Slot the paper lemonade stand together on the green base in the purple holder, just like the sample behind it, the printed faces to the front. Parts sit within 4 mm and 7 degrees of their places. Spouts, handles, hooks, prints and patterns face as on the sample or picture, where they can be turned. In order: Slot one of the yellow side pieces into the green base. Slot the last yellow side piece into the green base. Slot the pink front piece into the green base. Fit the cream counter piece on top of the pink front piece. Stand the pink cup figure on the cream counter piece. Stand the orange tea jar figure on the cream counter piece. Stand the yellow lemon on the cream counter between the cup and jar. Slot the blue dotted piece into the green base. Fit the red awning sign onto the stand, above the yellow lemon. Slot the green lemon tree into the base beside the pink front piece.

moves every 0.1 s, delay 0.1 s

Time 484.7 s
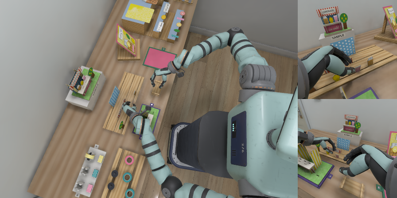C574 R510709336481577439405500530021t513523604i518556605m503556605e607680390 L475728315511581558595509470015t512475605i518447605m504447605e524694215

hold
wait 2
R501499498
hold
hold
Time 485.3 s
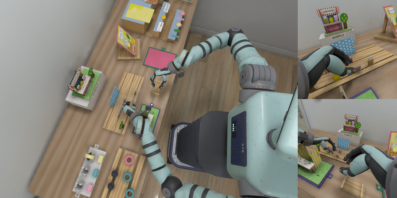C574 R510709335481577439405500530021t513523604i518556605m503556605e607680390 L474728315511581558595509470015t512475605i518447605m504447605e524695215

hold
L501499500500500498500
L500500501499500496500
L499501502498500493500
L499503504497500491500
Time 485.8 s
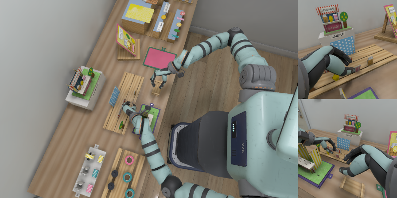C574 R510709335481577439405500530021t513523604i518556605m503556605e607680390 L475729315512581558595507470015t512475605i518447605m504447605e524694216

L501506507497500491500
L502510509498500493500
L501509509499500496500
L500507506
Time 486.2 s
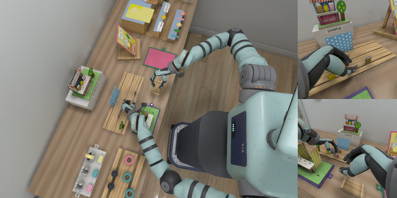C574 R510709335481577439405500530021t513523604i518556605m503556605e607680390 L475732319524581554595492470015t512475605i518447605m504447605e523690222

L500502503
R501498498
hold
Lt500495500i500502500m500503500
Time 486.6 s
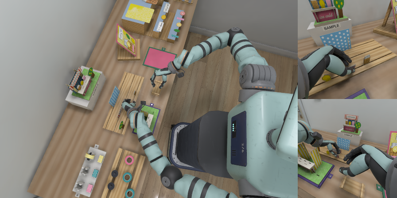C574 R510709335481577439405500530021t513523604i518556605m503556605e607680390 L474735321525581554595491470015t512475605i518447605m504446605e523689226

L501499499t500493500i500504500m500505500
Li500504500m500505500
L501498499t500494500i500505500m500505500
Lt500494500i500505500m500505500
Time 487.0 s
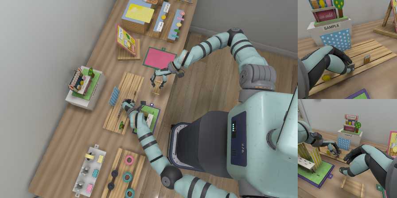C574 R510709335481577439405500530021t513523604i518556605m503556605e607680390 L474735321525581554595491470006t512469605i518450605m504451605e523689226

Li500505500m500505500
L501497499t500498499i500505500m500505500
L501493499t501494498i500502499m500501499
L500488499t501492497
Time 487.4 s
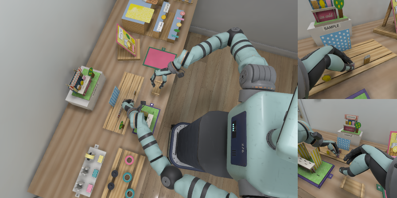C574 R510709335481577439405500530021t513523604i518556605m503556605e607680390 L474734321525581554595491470000t512467606i518454606m503455606e523689226

L500485499t501492498
L500485499t500494498i499502499m500501499
L500490499i499504499m500502499
hold
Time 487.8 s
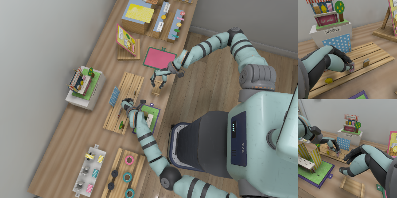C574 R510709335481577439405500530021t513523604i518556605m503556605e607680390 L474729321524581554595491470000t513465605i518453606m503453606e522688225

hold
L501498499
L502497499
L505495498500500501500
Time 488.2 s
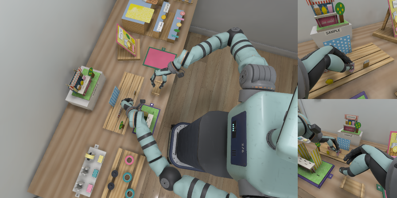C574 R510709335481577439405500530021t513523604i518556605m503556605e607680390 L474729321524581554595491470000t512465605i517454606m503454605e522687225

L511491497500500503500
L520484496499500507500
L529478493499499510500e502510482
L534475489499498513500
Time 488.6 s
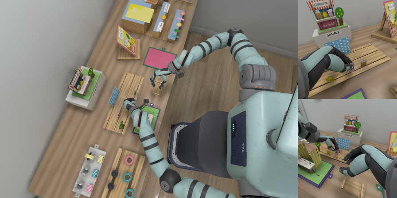C574 R510709335481577439405500530021t513523604i518556605m503556605e607680390 L478725320520582553595496470000t512465605i517454606m503454605e522690221

L537475486499498516500
L537477483499498516500
L535480480498498516500
L534484477498498517500e512516484
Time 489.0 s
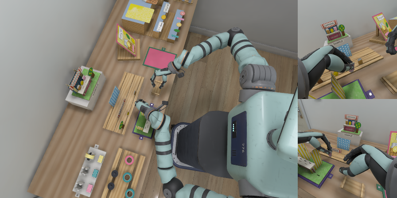C574 R510709335481577439405500530021t513523604i518556605m503556605e607680390 L493715314499585552595517473000t512465605i517454606m503454605e526697212

L532488474498498517500
L529495471498499515500
L524502469499499514500
L513513473499499512500e510508474
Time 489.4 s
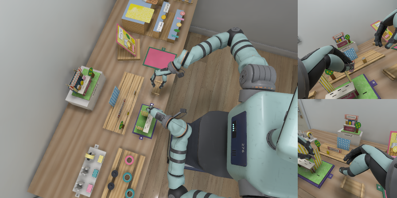C574 R510709335481577439404500530021t513523604i518556605m503556605e607680390 L505710303477584550588540475000t512465605i517454606m503454605e532705204

L503521480498499510500e505503478
L499520489499499507500e503501486
L498514495499500504500
L499507498
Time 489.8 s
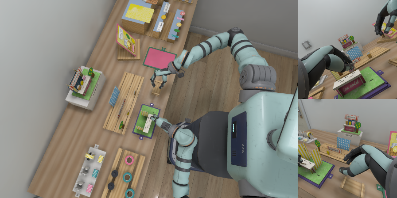C574 R510709335481577439405500530021t513523604i518556605m503556605e607680390 L508717295463579548582552476000t512465605i517454606m503454605e536707194

L501501499500500500500
hold
hold
L496499500501501501500
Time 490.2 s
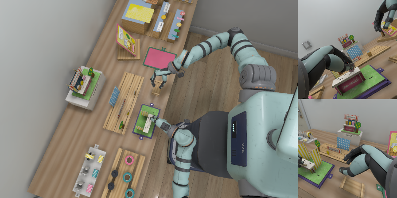C574 R510709335481577439405500530021t513523604i518556605m503556605e607680390 L507719294462579548581553476000t512465605i517454606m503454605e536707194

L492500501502502502500
L491501501503503502500
L493501501503503502500
L497501500
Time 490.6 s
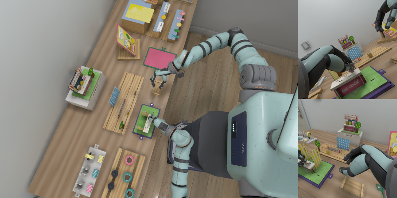C574 R510709335481577439405500530021t513523604i518556605m503556605e607680390 L505720295462577551579556475000t512465605i517454606m503454605e534706192

L502501498
L504500498
L503499498500500499500
L499498500498500494500
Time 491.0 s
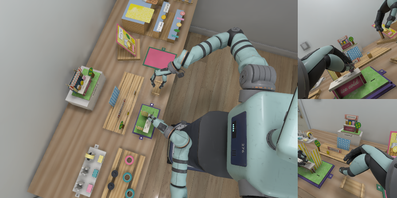C574 R510709335481577439405500530021t513523604i518556605m503556605e607680390 L504721295462576552578557475000t512465605i517454606m503454605e534706192

L496496501496499488500e491493506
L495495501495499485500
L494496501495500485500
L494497501496501484500
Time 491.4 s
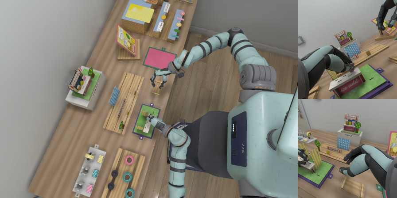C574 R510709335481577439405500530021t513523604i518556605m503556605e607680390 L503720296471582549585545473000t512465605i517454606m503454605e531703194

L495496500498501484500
L495497499499500485500
L494498499501500486500e491490500
L495499498503500489500
